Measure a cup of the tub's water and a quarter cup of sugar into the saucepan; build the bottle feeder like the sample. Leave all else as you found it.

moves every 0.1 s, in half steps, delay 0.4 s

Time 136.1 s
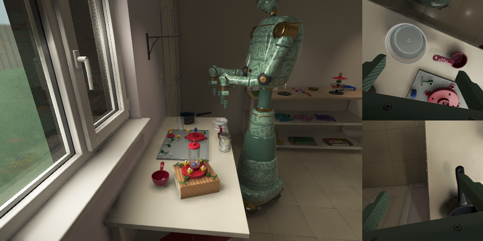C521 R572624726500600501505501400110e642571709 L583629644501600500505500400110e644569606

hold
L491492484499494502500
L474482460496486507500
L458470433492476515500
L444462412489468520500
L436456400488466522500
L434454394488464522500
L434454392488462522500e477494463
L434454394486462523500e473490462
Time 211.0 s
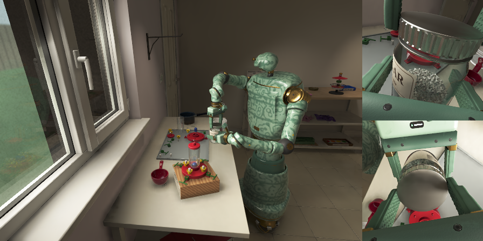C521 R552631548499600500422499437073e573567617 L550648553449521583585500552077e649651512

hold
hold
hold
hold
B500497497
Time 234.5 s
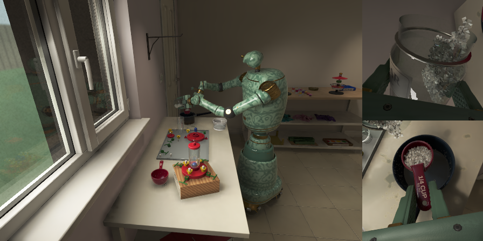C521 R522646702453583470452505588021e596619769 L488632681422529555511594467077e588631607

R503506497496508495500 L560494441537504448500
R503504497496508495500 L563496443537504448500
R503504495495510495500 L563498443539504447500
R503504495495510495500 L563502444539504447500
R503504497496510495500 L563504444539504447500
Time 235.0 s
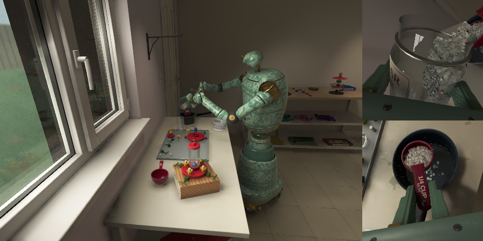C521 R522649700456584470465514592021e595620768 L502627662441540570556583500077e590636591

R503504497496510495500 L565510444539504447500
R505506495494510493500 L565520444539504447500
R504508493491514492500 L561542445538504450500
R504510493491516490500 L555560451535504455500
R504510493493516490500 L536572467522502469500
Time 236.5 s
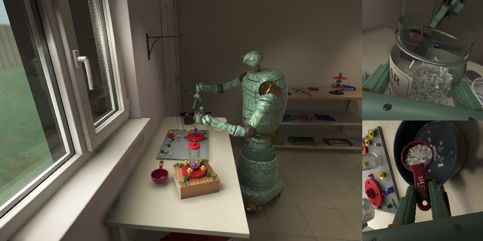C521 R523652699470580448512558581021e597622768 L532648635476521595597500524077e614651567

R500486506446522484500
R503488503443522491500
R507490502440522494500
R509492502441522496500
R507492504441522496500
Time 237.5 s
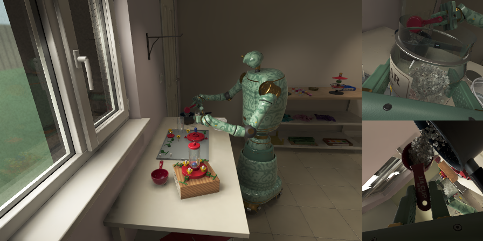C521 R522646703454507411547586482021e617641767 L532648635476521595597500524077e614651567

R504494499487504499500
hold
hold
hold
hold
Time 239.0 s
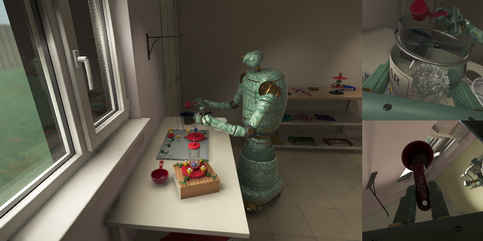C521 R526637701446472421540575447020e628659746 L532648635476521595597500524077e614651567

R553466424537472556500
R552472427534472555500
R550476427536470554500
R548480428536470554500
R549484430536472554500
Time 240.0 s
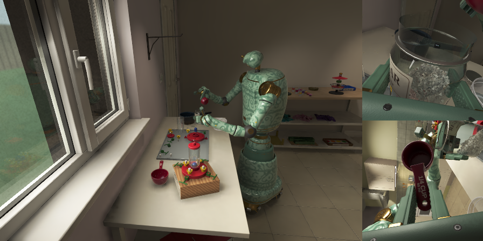C521 R551620663507510401463593507020e604649745 L532648635476521595597500524077e614651567

R541516434534472555500
R540528437536472552500
R537544440536472552500
R534570443531474549500
R529592450527478544500
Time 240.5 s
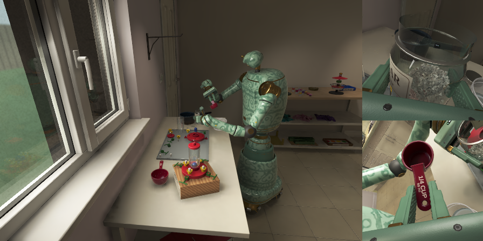C521 R562621645517549414420557517020e588639736 L532648635476521595597500524077e614651567

R523606462520484532500e532546458
R514614477512490520500e551564475
R509614489507496510500e560566491
R505606496504498505500e559556502
R504584499e550542507
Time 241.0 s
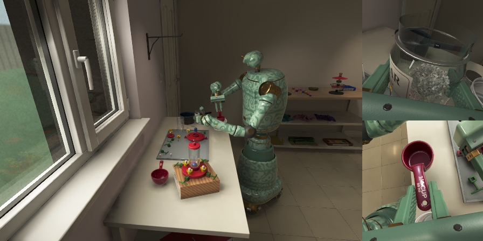C521 R571637629505578438401510505020e581635721 L532648635476521595597500524077e614651567

R502564499e537530506
R501534502
R501510502
hold
hold
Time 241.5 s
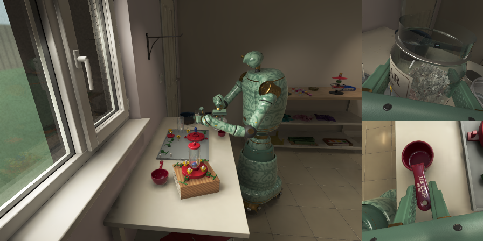C521 R573666625500582443400500499020e595650718 L532648635476521595597500524077e614651567

R500498500500500500524
hold
hold
hold
R502484501500502500500
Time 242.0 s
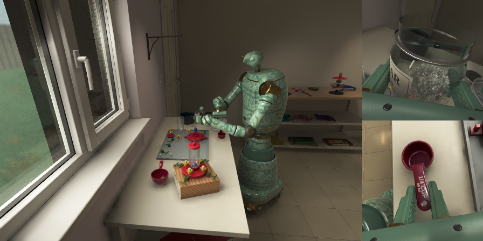C521 R573669626500582443400500499020e598652719 L532648635476521595597500524077e614651567

R502456501
R501432512501512496500
R500416529505530488500
R499422546508548483500e456456521
R499442556509560481500e465458529
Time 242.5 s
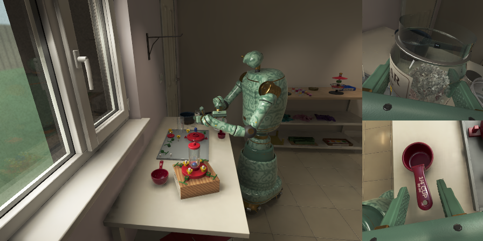C521 R573667626500582443400500500044e597651719 L532648635476521595597500524077e614651567

R501464560511566480500e469458536
R501478562510566478500
R500486565510566478540
R500494565510568478540
R502498564510568478535
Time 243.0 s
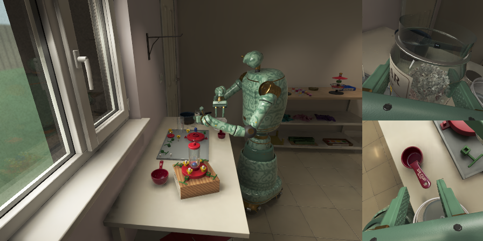C521 R573649636489586450408511538044e587641723 L532648635476521595597500524077e614651567

R504502565510568478500e480448539
R504504565510568478500e484450540
R504508565512568478500e488448539
R504512565512568476500
R506516565510566478500
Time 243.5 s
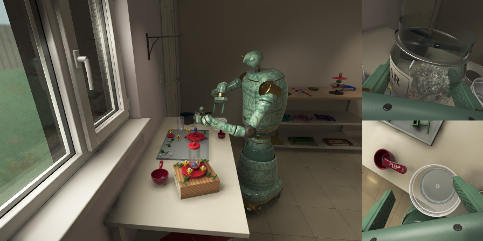C521 R573646653480592467451520585092e579628735 L532648635476521595597500524077e614651567

R506520565510566478500
R508526564510566478500
R507540562510566478500e518492541
R507558560510566478500e527516538
R507576548508552483500
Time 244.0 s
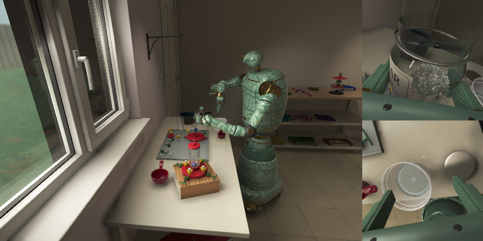C521 R574649669484598485508516598092e577615746 L532648635476521595597500524077e614651567

R506584527504530491500
R503568512503514497500
R501534504502504499500
hold
hold
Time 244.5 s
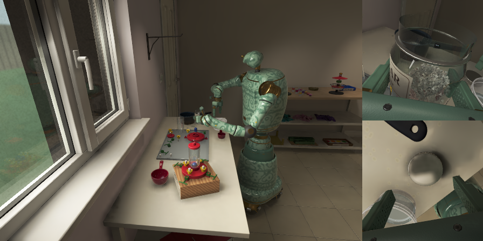C521 R576665685499600499565501576092e583616756 L532648635476521595597500524077e614651567

hold
hold
R502518499
R502540499
R502546499
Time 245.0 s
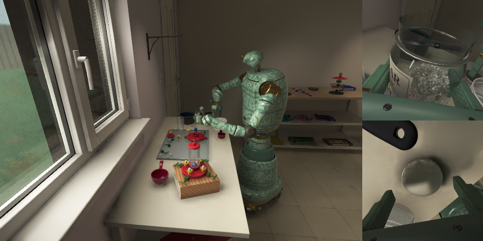C521 R576672686500600500567500574092e587621757 L532648635476521595597500524077e614651567

R500536500
R500522500
R502508499499500502460
R502502501501500502460
R502500501500500500460
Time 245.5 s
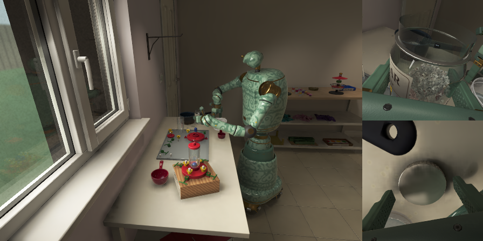C521 R576678686500600500567500574092e589625757 L532648635476521595597500524077e614651567

R500500500500500500490
R500494500500500500490
R500470500500498500490
R499438496500496500500
R490410486500490500500
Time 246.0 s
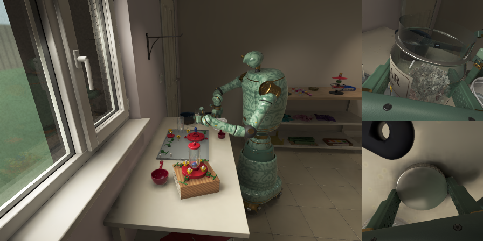C521 R576681686500600500567500574073e590627757 L532648635476521595597500524077e614651567

R480394473500480500500
R466392455502468499500e443434452
R456396442502458499500e444440435
R449404431499450498500
R446412426498446501500
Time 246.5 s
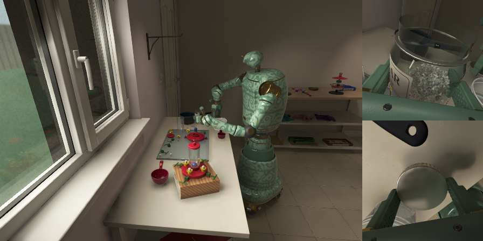C521 R574667684499600500563501578073e585620756 L532648635476521595597500524077e614651567

R443418423498444501500
R440422420499440502500
R437428416499438502500
R436432414499438502500
R433438411499436502500e496452393
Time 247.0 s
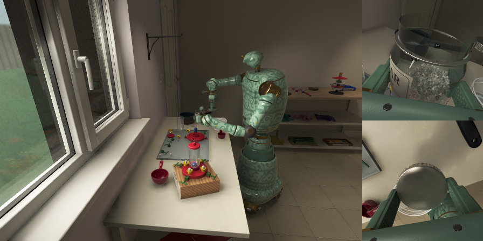C521 R561641667500600500524500597073e571603739 L532648635476521595597500524077e614651567

R430446410499434502500e506456384
R431466412497434503500e517474377
R439494418497440503500e527482382
R460524449499462504500e523500427
R481544478499484504500e509522473
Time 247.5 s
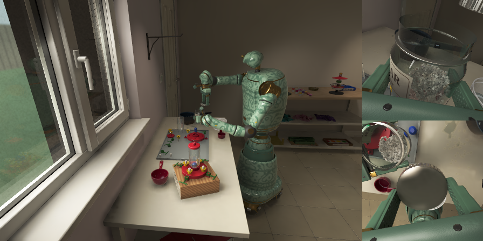C521 R543622644501600501466500594073e566591711 L532648635476521595597500524077e614651567

R493534496
hold
R501502502500500500500
R502500501
hold
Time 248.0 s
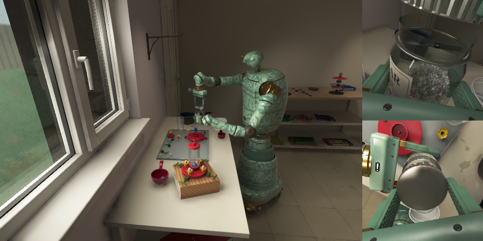C521 R533625629500600500434500575073e571588687 L532648635476521595597500524077e614651567

R502504499
R504508499
R504512499
R502516501
R502516501
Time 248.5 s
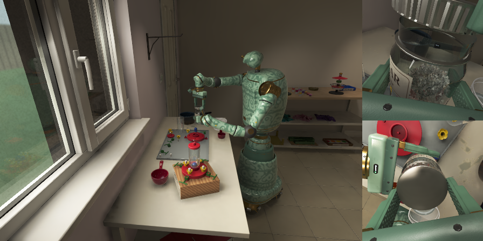C521 R532626629500600500434500575073e571589688 L532648635476521595597500524077e614651567

R501516502
hold
R500512500
hold
hold
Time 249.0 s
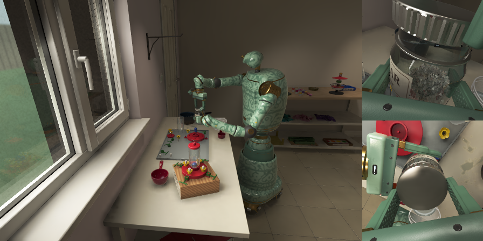C521 R533629629501600500434501575073e571591688 L532649635476522595597501524077e614652567

R502498501
R505488503
R505488503
hold
R502504499
